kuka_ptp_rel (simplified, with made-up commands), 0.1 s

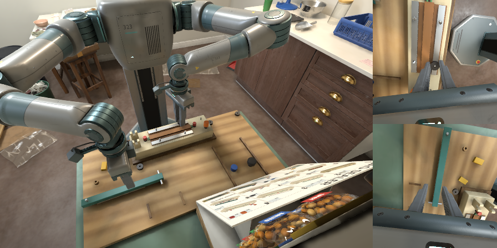R joints 90 35 -90 92 -90 90 -33, 656 -199 132, 0 0 -100, -100 0 0, 40. L joints 100 23 -106 125 90 -75 -153, 446 50 98, 0 0 -100, -97 -26 0, 24. Torso joints 674. Base. Camera 982 -131 688, -63 25 -73, 36 93 0

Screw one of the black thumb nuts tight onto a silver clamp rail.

L: GRIP(0.0)
